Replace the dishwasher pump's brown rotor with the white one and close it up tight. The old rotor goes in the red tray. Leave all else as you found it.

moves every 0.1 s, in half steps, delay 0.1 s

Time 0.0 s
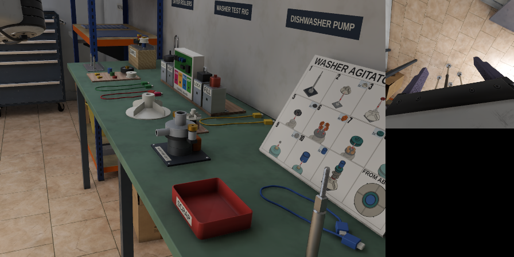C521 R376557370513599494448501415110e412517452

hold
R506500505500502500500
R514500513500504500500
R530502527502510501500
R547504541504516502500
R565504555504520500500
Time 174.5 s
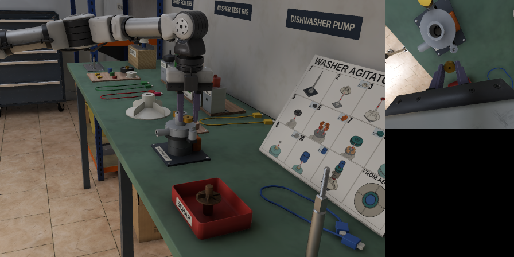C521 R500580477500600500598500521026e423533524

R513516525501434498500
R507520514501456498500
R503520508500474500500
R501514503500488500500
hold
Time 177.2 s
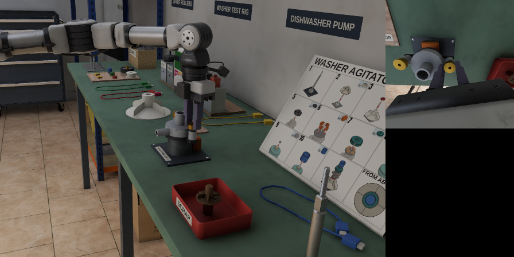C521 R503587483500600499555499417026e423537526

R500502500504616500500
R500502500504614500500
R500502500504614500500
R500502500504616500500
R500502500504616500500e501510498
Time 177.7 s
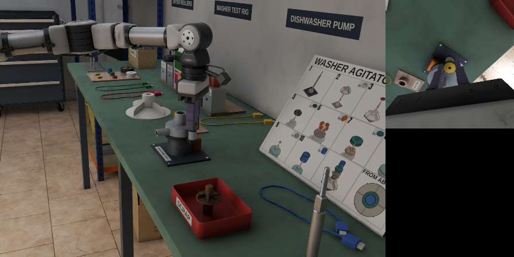C521 R503587483500600499457499410026e423537526

R500502500504616500500
R500502500504614500500
R500502500503614499500
R500502500503616499500
R500502500503616499500
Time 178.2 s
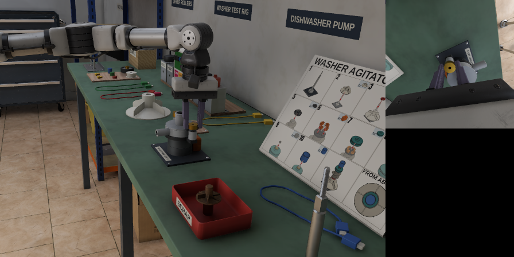C521 R503587483499600499400499490026e424539525

R500500500503616499500
R500500500503614499500
R500500500503614499500
R500500500501616498500
R500500500501616498500
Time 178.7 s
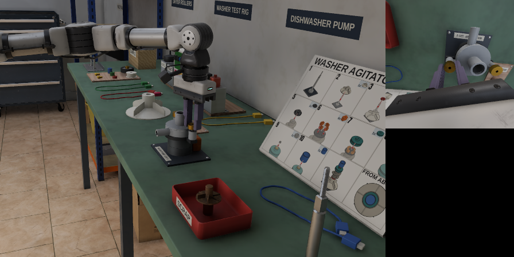C521 R503587483500600500440500580026e424538525

R500500500502614501500
R500500500502608501511
R500500500500576500500
R500500500500540500500
R500500500502514501500
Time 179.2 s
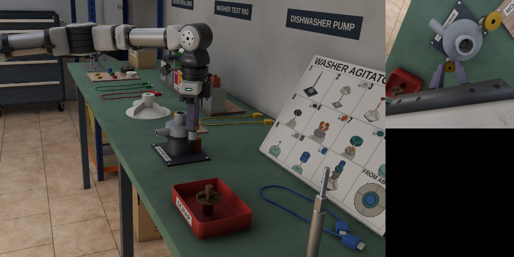C521 R503587483500600500528500596026e423538526

hold
hold
hold
hold
hold
R500500500498456499500
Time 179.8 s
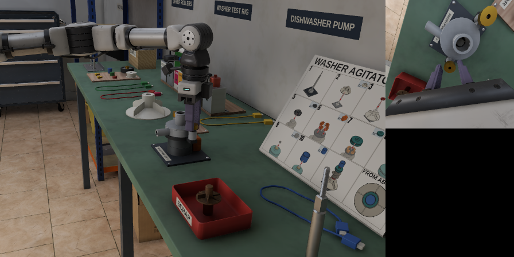C521 R503587483500600500534500594037e424538525

R500500500499410497500
R500500500501388498500
R500500500500386500500
R500500500498386499500
R500500500498386499500e499506502
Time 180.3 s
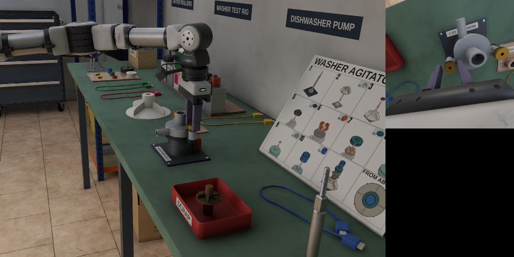C521 R503587483500600500455500589037e424538525

R500500500498386499500
R500502500500386500500
R500500500500386500500
R500498500498386499500
R500500500499386497500
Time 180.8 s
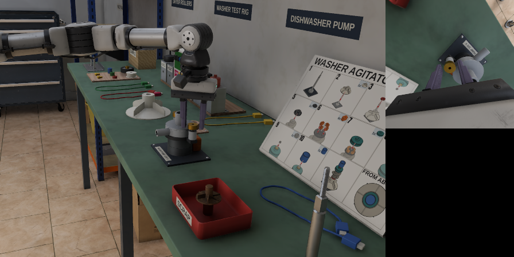C521 R503587483500600500400500509037e424538525

R500500500500388500500
R500500500500388500500
R500500500498386499500
R500500500499386497500
R499500502500386500500
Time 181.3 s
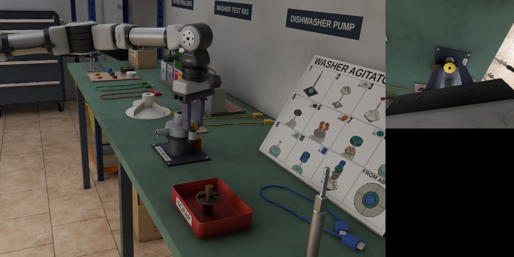C521 R503587483500600500440500420037e423538525

R500500500500386500500
R500500500498386499500
R500500500499386497500
R500500500501386498500
R500498500500386500500
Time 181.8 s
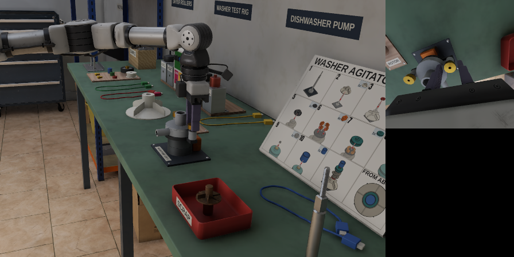C521 R503587483500600500537500407037e423537526

R500498500498386499500e503504499
R500500500498386499500
R500502500500388500500
R500500500500388500500
R500500500500386500500
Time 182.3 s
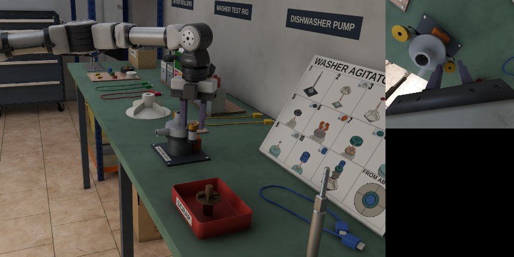C521 R503587483500600500598500482037e423537525

R500500500498386499500
R500500500499392497463
R500500500500424500500
R500500500500462500500
R500500500500486500500
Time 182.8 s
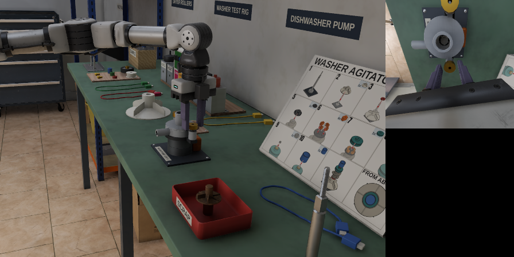C521 R503587483500600500579500562032e423536525

hold
hold
hold
hold
R500500500500546500500
R500500500502592501500
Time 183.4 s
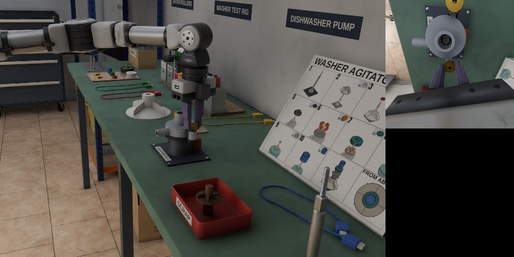C521 R503587483500600500578500563026e423536525

R500500500502612501500
R500500500502612501500
R500500500502614501500
R500500500502614501500
R500500500502614501500
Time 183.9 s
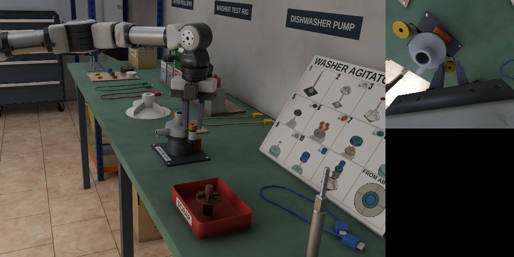C521 R503587483500600500595500469026e423536526

R500500500502614501500
R500500500502614501500
R500500500502614501500
R500500500503614499500
R500500500503614499500
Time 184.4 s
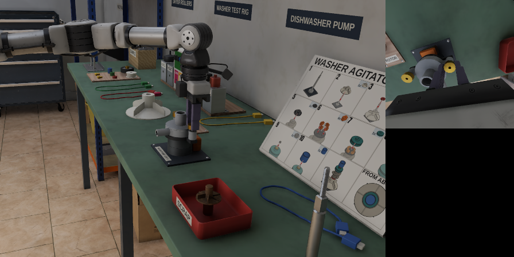C521 R503587483500600499523499403026e423537526

R500500500504614500500
R500500500504614500500
R500500500504614500500
R500500500504614500500
R500500500503614499500
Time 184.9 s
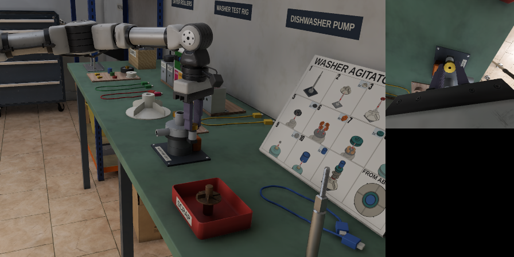C521 R503587483500600499429499429026e423537526

R500500500503614499500e500506500
R500500500503614499500
R500500500503614499500
R500500500503614499500
R500500500503614499500
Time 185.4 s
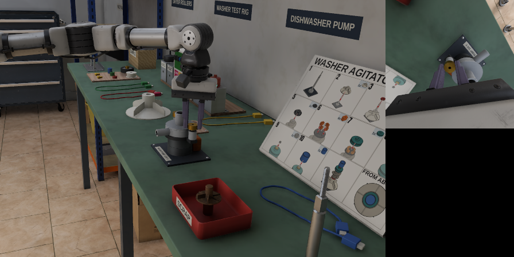C521 R503587483499600500403499523026e424538525

R500500500501614498500
R500500500501614498500
R500500500501614498500
R500500500500614500500
R500500500500614500500
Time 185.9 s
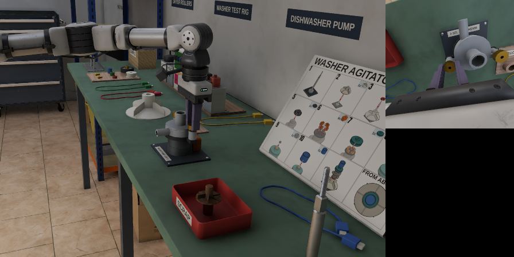C521 R503587483500600500469500595026e424538525

R500500500500606500512
R500500500502574501500
R500500500500538500500
R500500500500514500500
hold
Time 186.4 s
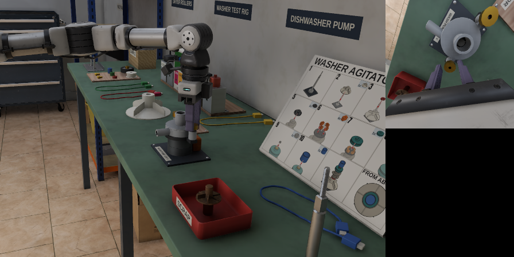C521 R503587483500600500534500594038e424538525

hold
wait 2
R500500500500456500500
R500500500500410500500
R500500500501388498500
R500500500499386497500e501504503
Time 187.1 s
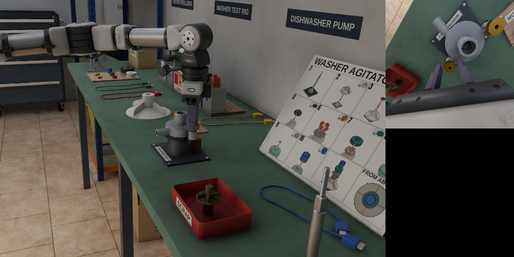C521 R503587483500600500504500600038e424538525

R500500500498386499500
R499500502498386499500
R500500500500386500500
R500500500500386500500
R500500500498386499500
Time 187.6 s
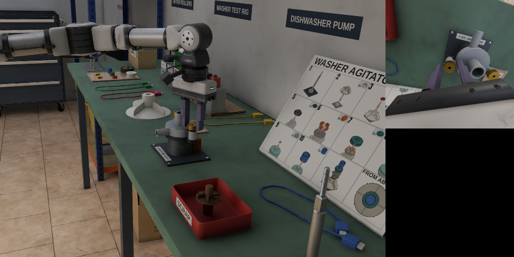C521 R503587483500600500417500556038e423538525

R500500500499386497500
R500500500500386500500
R500500500500388500500
R500500500498388499500
R500500500499386497500
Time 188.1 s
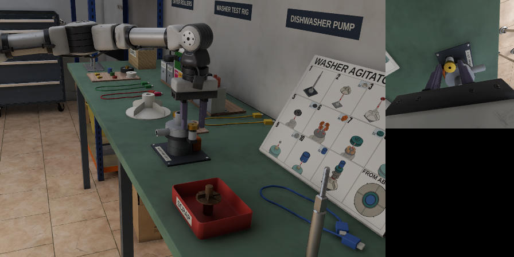C521 R503587483500600500409500459038e424538525

R500500500500386500500
R500500500500386500500
R500500500498386499500e498502504
R500498500499386497500
R500500500501386498500
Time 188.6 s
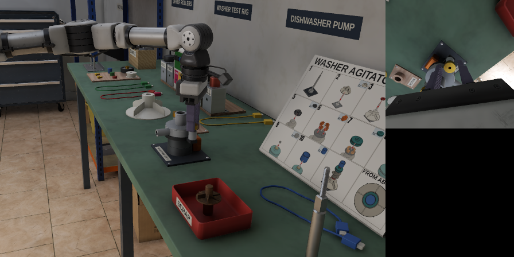C521 R503587483500600500487500401038e423537525

R500500500500386500500
R500500500498386499500
R500500500498386499500
R500500500500386500500
R500500500500386500500e501504498
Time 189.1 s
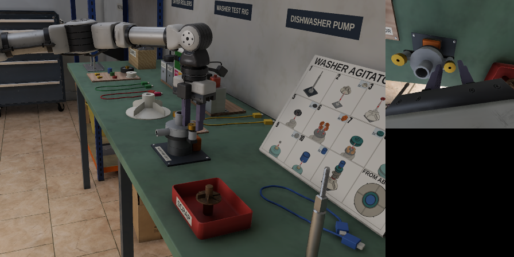C521 R503587483500600500578500437038e423537526

R500500500500388500500
R500500500498388499500
R500500500501386498500
R500500500500392500462
R500500500500424500500
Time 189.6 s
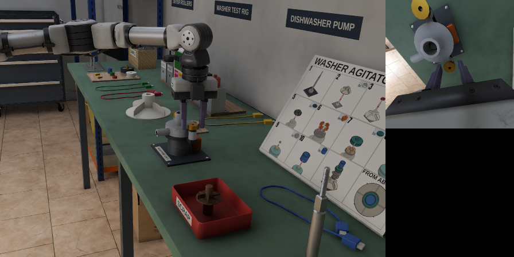C521 R503587483500600500595500533038e423537525

R500500500500462500500
R500500500500486500500
hold
hold
hold
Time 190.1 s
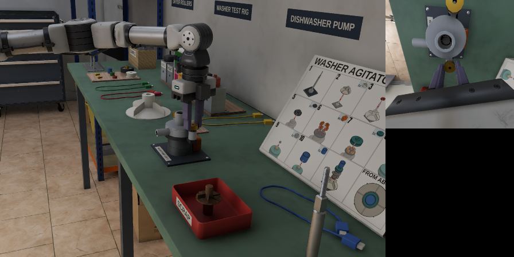C521 R503587483500600500576500565025e423536525

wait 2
R500500500500546500500
R500500500500592500500
R500500500500612500500
R500500500500612500500
R500500500502614501500
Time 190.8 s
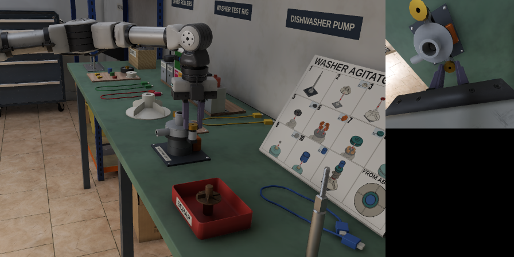C521 R503587483500600500600500509025e423536525

R500500500502614501500
R500500500502614501500
R500500500502614501500
R500500500502614501500
R500500500502614501500
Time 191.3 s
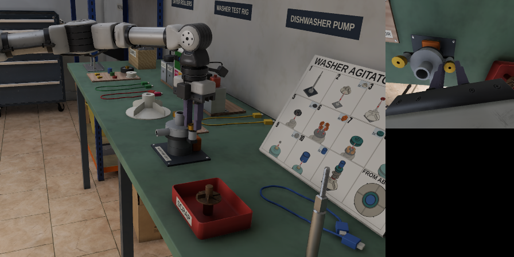C521 R503587483501600499560499420025e423537526

R500500500504614502500
R500500500504614502500
R500500500504614502500
R500500500504614500500
R500500500504614500500
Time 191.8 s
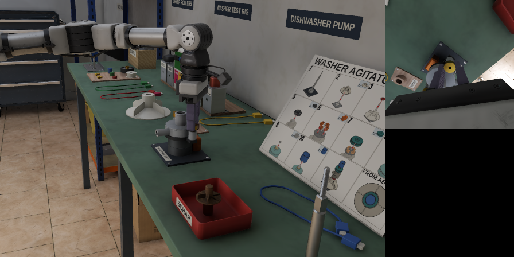C521 R503587483500600499463499407025e423537526

R500500500504614500500
R500500500504614500500
R500500500503614499500
R500500500503614499500
R500500500503614499500
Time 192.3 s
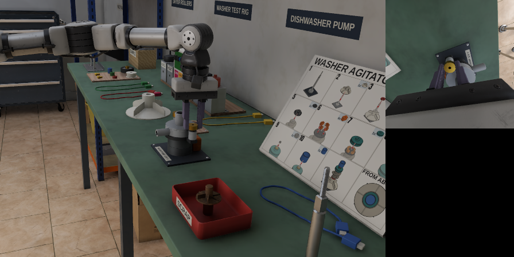C521 R503587483499600499402499483025e423538525

R500500500503614499500e499510502
R500500500503614499500
R500500500501614498500
R500500500501614498500
R500500500500614500500
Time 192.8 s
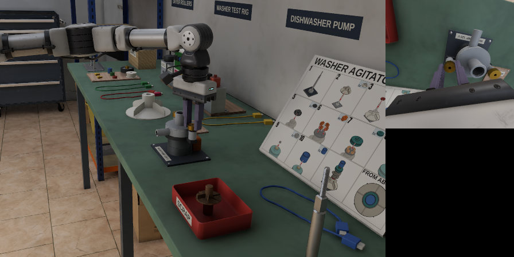C521 R503587483500600500434500575025e424539525

R500500500500614500500
R500500500500614500500
R500500500502606501512
R500500500502574501500
R500500500500538500500
